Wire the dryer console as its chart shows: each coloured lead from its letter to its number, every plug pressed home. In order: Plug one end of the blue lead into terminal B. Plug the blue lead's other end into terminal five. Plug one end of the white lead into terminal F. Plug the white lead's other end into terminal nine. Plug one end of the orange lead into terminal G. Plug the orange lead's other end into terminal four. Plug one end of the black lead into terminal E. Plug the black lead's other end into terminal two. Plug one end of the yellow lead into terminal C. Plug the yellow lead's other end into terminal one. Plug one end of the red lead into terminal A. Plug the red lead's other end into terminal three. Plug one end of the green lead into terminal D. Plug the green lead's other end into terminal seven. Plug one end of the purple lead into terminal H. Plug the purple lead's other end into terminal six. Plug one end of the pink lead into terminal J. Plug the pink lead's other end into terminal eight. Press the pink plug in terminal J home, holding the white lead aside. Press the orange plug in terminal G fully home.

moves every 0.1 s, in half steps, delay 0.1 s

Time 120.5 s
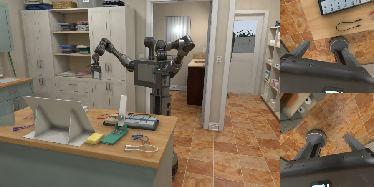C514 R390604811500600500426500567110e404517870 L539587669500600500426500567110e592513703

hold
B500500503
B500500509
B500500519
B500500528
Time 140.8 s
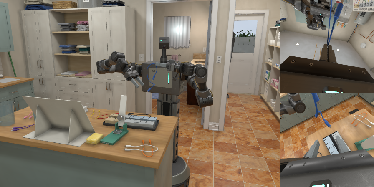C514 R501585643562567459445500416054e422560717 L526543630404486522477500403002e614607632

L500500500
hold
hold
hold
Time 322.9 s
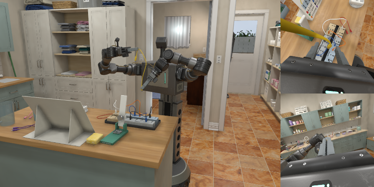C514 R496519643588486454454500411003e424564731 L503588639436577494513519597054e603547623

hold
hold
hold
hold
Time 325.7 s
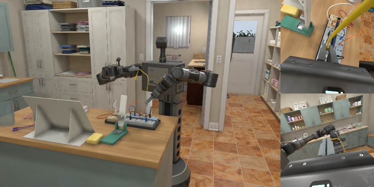C514 R497556648588486455454500411003e418590739 L508612622434573518526500597010e615570620

R502584510 L465582511
R502570510 L470576511e472536497
R503546507 L479560507
R502524504 L489542505
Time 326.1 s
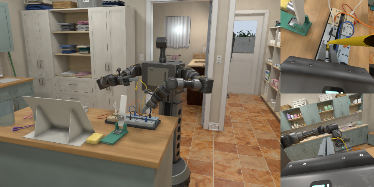C514 R497574650588486455454500411003e417601743 L500630624434573517526500597010e608578618

L498524501
L500512500
hold
L500500500502500499500
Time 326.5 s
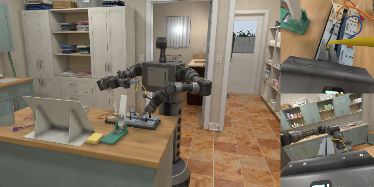C514 R497578651588486455454500411003e417602744 L499636624434573517526501597010e607582618

hold
hold
hold
hold
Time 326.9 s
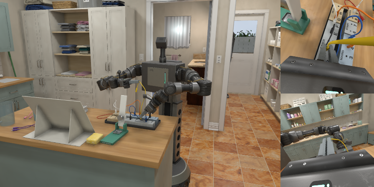C514 R497578651588486455454500411003e417602744 L499636624434573518526500597010e607582618

hold
L499504503
L502510504
L501518502
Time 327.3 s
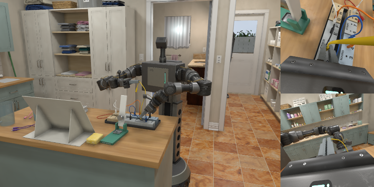C514 R497577651588486455454500411003e417602744 L499637624434573518526500597010e607582618

L500524500
L501530502
L503536501
L503534501
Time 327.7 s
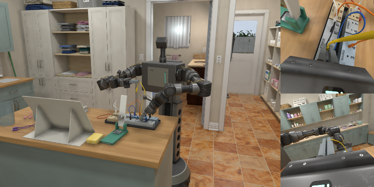C514 R498577651588486455454500411003e417602744 L499639625434573517526501597010e606583619

L503528501
L502520499
L500512500
hold
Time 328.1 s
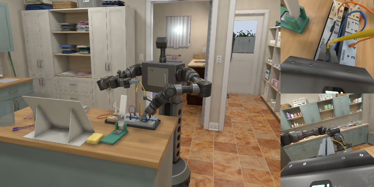C514 R497577651588486455454500411003e417602744 L499639625433573518526500596010e607584619

hold
L503510501
hold
hold
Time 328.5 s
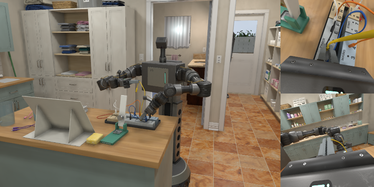C514 R497577651588486455454500411003e417602744 L499639625434573518526500597010e606584619

L503518501
L501526502
L501532502
L500536500
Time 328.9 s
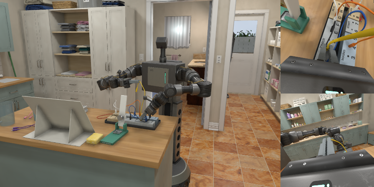C514 R498577651588486455454500411003e417602744 L499639625433572517526501597010e607584619

L500536500
L503528501
L503516501
L503504501
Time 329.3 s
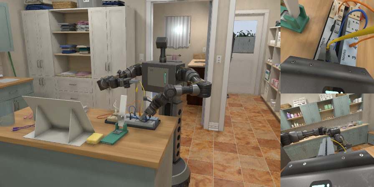C514 R498577651588486455454500411003e417602744 L499640625433572518526501597010e607585619

L501502502
hold
hold
hold
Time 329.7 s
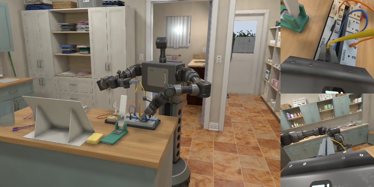C514 R497577651588486455454500411003e417602744 L499640624434573518526500597010e606585619

hold
hold
hold
L503502501501500502512
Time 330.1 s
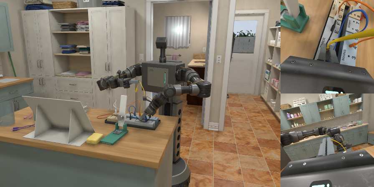C514 R497577651588486455454500411003e417602744 L499640624434573518526500597010e606585619

hold
hold
hold
hold
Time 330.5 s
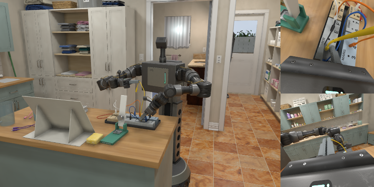C514 R497577651588486455454500411003e417602744 L499640625434573518526500597022e607585619

L500504500
hold
L500500500
L504490500
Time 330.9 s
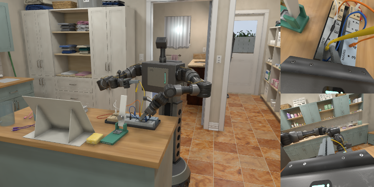C514 R497577651588486455454500411003e417602744 L499640625434573518526500597022e607585619

L506476499
L512454497e513468499
L517426495
L525408493
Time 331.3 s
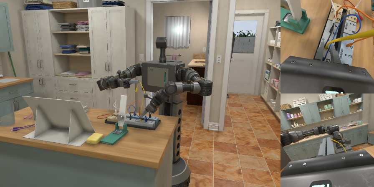C514 R497577651588486455454500411003e417602744 L501633624434573518526500597022e608582619

L533398495
L532396503500498500500
L524398520501496502500
L513402540502494504500e518452507
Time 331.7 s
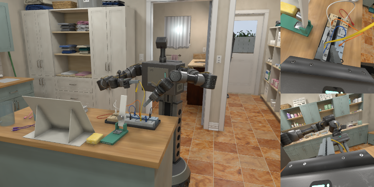C514 R497577651588486455454500411003e417602744 L507612624433572517525500597022e614571619

L503406562502492505500e510448509
L497408578501490506500e499452507
L496410585501490506500e490452507
L493420579502490505500e488448507
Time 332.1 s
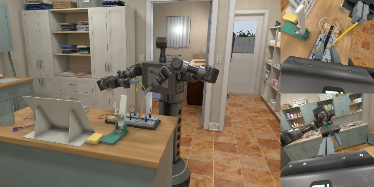C514 R497577651588486455454500411003e417602744 L508593637429570513518501598022e616561621

L495430570502492505500e484452509
L496448552502494504500
L498470529
L498488512501498502500
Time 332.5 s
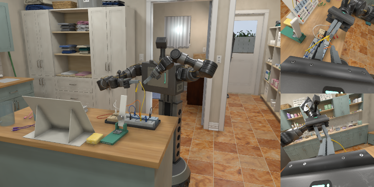C514 R497577651588486455454500411003e417602744 L507579650426567509512500599022e613551623

L500496504501500502500
hold
hold
hold
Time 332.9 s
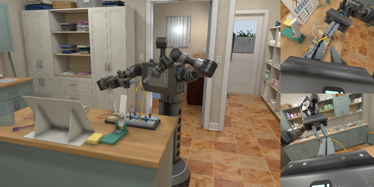C514 R497577651588486455454500411003e417602744 L507578651426566509512500599022e613550623

L494508501503500501514
L488518498505500502500
L478536499512500502500
L465548500516500502500
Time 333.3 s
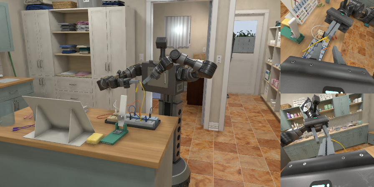C514 R497577651588486455454500411003e417602744 L505581651425565511512497599036e612552622

L457554501516500502500
L456548504514500503500
L458536508
L463524510503500501500
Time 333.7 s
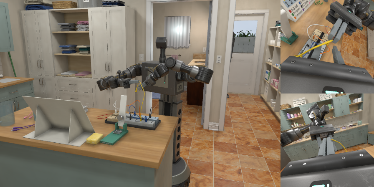C514 R497578651588486455454500411003e417602744 L496592652425563518512486598036e606561620

L473514508
L486508504
L495504502
hold
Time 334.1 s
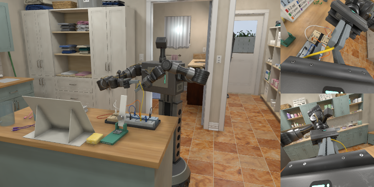C514 R497577651588486455454500411003e417602744 L491594653425563519513486598036e600563619

hold
hold
L500498500500500500464
hold
hold
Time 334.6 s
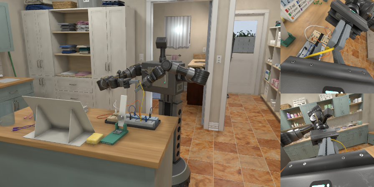C514 R497577651588486455454500411003e417602744 L491594653424563519513486598036e600564619

hold
hold
hold
hold
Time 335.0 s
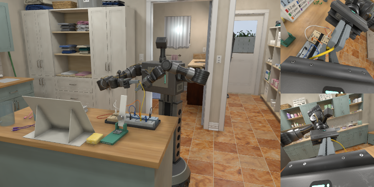C514 R497577651588486455454500411003e417602744 L491594653424563519513486598010e600564619

hold
R500500500500500500540
R500500500500500500540
R501500502500500500540
R501500502500500500527
hold
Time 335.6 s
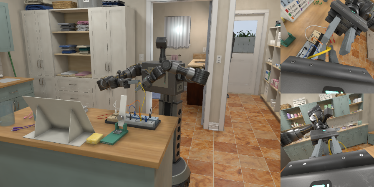C514 R497578651588486455454500411037e417602744 L491594653424563519512486598010e600564619

hold
R498500501
R495500502
R482502510 L504500498
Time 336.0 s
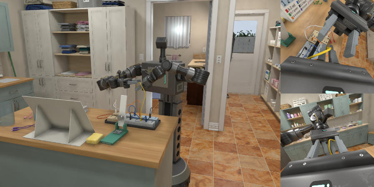C514 R497578651588486455454500411050e417602744 L491594653424563519513486598010e600564619

R465502520 L510502498
R446504530501500502500 L527502492497500497500e527490501
R429506537502498505500 L554504483493500494500
R414508544506492513500 L584506472492500491500
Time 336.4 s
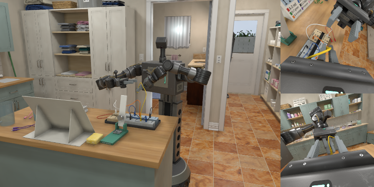C514 R488578655588487455454500411050e414602749 L495595651425564517512487598010e603563619

R409510546511486526500 L605508465490500487500
R403512549517482538500 L617508458487500486500
R396514552520476550500 L619510459487500486500
R396514552520474555500 L610510463490502487500
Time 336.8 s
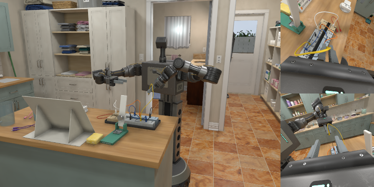C514 R468581665593509463463500407050e407589759 L517597644431571512511494599010e621562622

R405512548517474554500 L593512468493502488500e573498527
R417516540515476550500 L577514471493502488500e558498523
R418530538512478547500e560354452 L558528477493500490500e543508518
R419552535509480546500e560394452 L532546484495500493500e523516507
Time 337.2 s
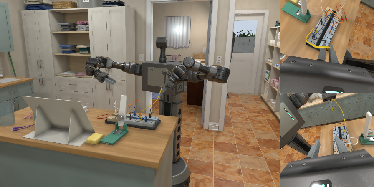C514 R449585674587546483480500402050e410554756 L536599638437577508512499599010e637562627

R429578531506484539500e542442462 L501564493498500495500
R440602526505486531500 L476578500
R449618522503490523500 L459586505
R455622517502492519500 L454586505
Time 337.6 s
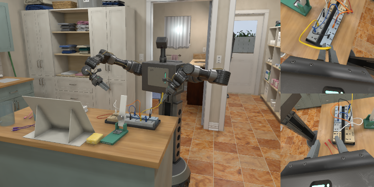C514 R435602681575566493491500400050e418541749 L535614636440579507512500599010e638567627

R462620517501492517500 L459584505
R471610513500494515500 L465576504
R480596509 L476566504
R489576505500498504500 L486550502
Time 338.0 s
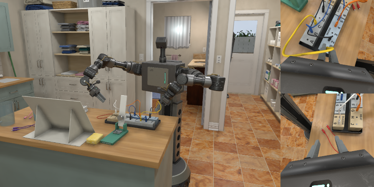C514 R428626684568573497496500400050e417550744 L527631637440579507512500599010e630575623

R495552504 L492530501
R499528503501500502500 L498516501
R500510500
hold
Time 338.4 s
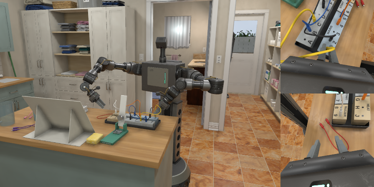C514 R427636684567574498496500400050e416557743 L525637637439579507512500599010e628580622

L500500500
hold
R501500502500500500496
R504504500 L500502500
R513510499500500500496 L499506498
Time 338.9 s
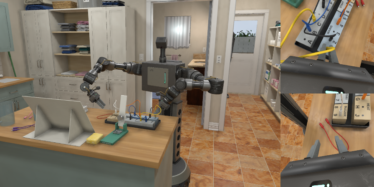C514 R427636684567574498496500400050e417557742 L525637637439579507512500599010e628580622

R526524500500500500496 L499512498
R541540499 L499518498
R549550498500500500496 L500522500
R547552497500500500496 L502528499
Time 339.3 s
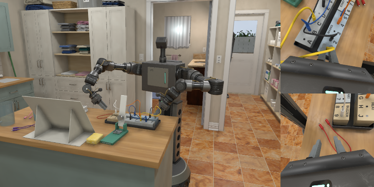C514 R432641684567574498496500400042e415560743 L525639637439579507512500599010e628582622

R533546496 L502530499
R515538495500500500496
R503526497 L502514499
R499516498500500500496 L502506499
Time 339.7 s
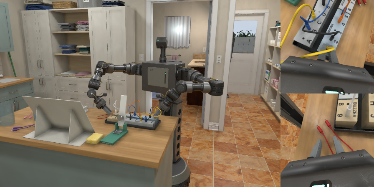C514 R439651684567574498497500400038e414567743 L525641637438578507512501599010e629583623

R499508498 L502502499
R499502498501500502496
R500502500501502502496
hold
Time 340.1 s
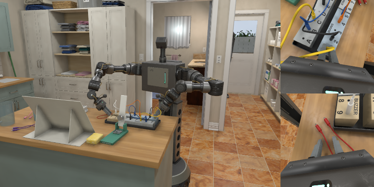C514 R439653683567574498497500400033e414568743 L525641637439579507512500599010e628583623

R500502500500500500496
hold
hold
R500502500500500500496 L502502499500500500511
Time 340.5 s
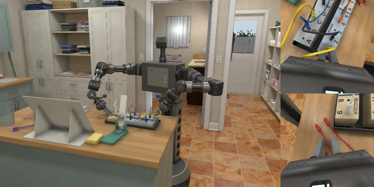C514 R439653683567574497496500400026e414568743 L525641637439579507512500599010e628583623

hold
R500502500500500500496
hold
R500502500500500500496
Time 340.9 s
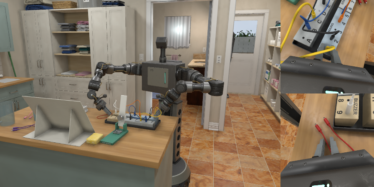C514 R439653683567574497496500400018e414568743 L525641637439579507512500599021e628583623

hold
R502502499500500500496
hold
R502502499500500500497
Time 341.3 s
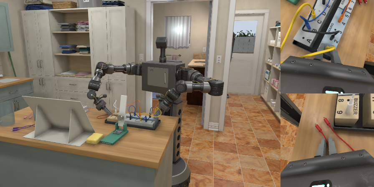C514 R439653683567574497496500400010e414568743 L525641637439579507512500599021e628583623

hold
R500502500500500500497
hold
hold
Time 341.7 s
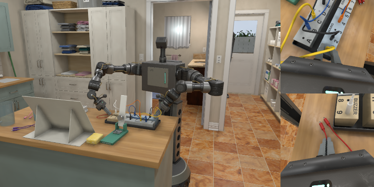C514 R439653683567574497496500400002e414568743 L525641637439579507512500599021e628583623

hold
R500496500 L500498500
R500486500498498501505 L502492499e500488500
R502464499491490500500 L504478498
R503442501481478497500 L509462500
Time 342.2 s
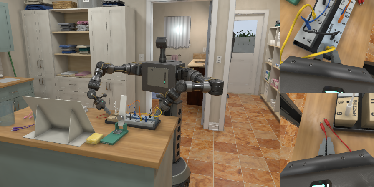C514 R439651683567574497497499400003e414567744 L525640637439579507512500599021e628582623

R503426501465462495500 L517440499
R503418501449448494500 L523418497
R505416502438438492500 L529402496
R507418501431432491500 L531394497
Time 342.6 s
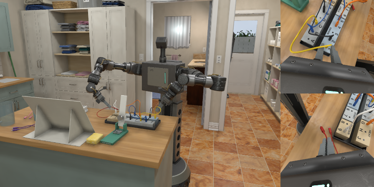C514 R440635683570571497527470408003e414558746 L529626636439579507512501599021e632576624

R515426504428432490500 L531390497501498502500
R524434505426434491500 L528388494501496506500e533450521
R531438506424436490500 L522384495501494508500e532452519
R536440508422438491500 L517378495501492513500e524458520
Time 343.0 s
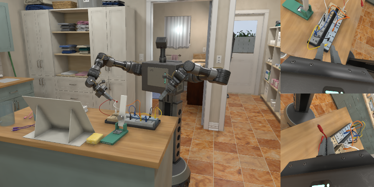C514 R443620684576565497558430458003e414549751 L536603635436577505510501600021e638565627

R539442509422440491500e490486533 L515378494502490514500e523464518
R539444509420442491500 L515382494502490514500
R539442509417442490500 L513394494501492513500
R539442509418444492500 L509416496500492511500
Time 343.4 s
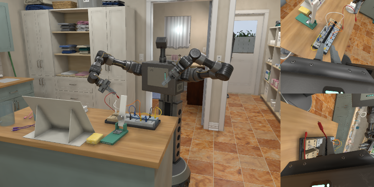C514 R451608686581558496556423529003e413545757 L539578634429570502503500600021e643557631

R539444509417446490500 L505446496
R538444507417450490500 L501472497
R533452505429458492500e494500520 L499490498501500502500
R527462506441466495500
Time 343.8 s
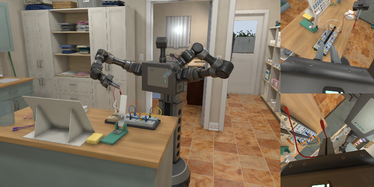C514 R460596688586550496530455584003e412542762 L540567634426568500500500600021e644553632

R518476505461478495500
R510486502481490497500 L501500502
R503494501493496499500
hold
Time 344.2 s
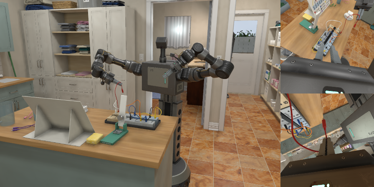C514 R463592689588547496516477596003e412541764 L540567634426567500500500600021e644554632

hold
hold
hold
L500500500500500500532
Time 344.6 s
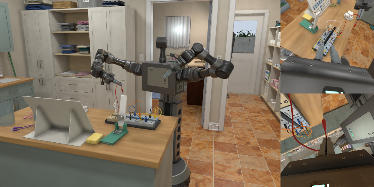C514 R463591689588547496516477596003e412541764 L540567634426567500500500600021e644554632

R500498500 L502500499
R500494500 L504500498500498500500
R500488500
R500482500
